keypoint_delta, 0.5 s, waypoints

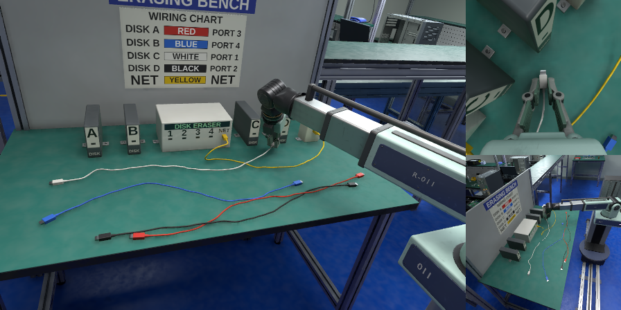R 198 524 1019, 20 91 37, 87 0 -48, 14. Base. Camera 1364, 5 50 86, 100 -10 0

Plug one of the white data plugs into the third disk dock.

R500470472469500498450500527 B500500500
